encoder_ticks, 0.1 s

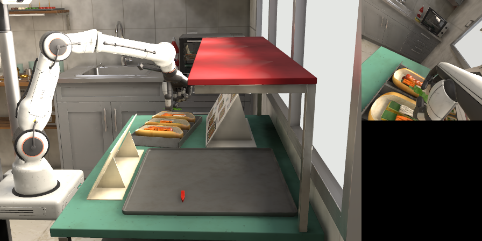R joints -29 14 90 14 61 -73, 541 391 84, 0 -1 -100, 30 95 -1, 13, tips 24 41 155, 25 89 156, 9 63 92, -14 59 82, -31 58 74. Torso joints 341. Base. Camera 720 -1406 540, -8 96 -27, 100 8 -2
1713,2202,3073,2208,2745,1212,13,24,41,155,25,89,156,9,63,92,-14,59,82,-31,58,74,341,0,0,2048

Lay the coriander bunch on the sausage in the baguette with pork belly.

1683,2247,3014,2216,2762,1193,0,24,45,153,25,85,155,9,62,93,-15,60,82,-30,58,74,341,0,0,2048
